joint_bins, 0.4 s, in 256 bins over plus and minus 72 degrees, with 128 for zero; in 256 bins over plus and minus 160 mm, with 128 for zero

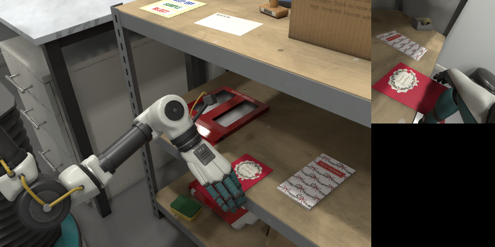R joints 32 23 99 -15 -93 94, 530 -463 5, 20 -1 -98, -3 -100 0, 96, tips 15 -11 123, 21 106 124, 4 106 125, -12 107 122, -28 104 102. Torso joints 28. Camera 118 -886 619, 49 65 -58, 75 -65 -9

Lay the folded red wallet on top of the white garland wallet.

128 128 128 128 128 128 185 128 135 128 128 122 129 128 123 128 128 120 128 128 124 130 128
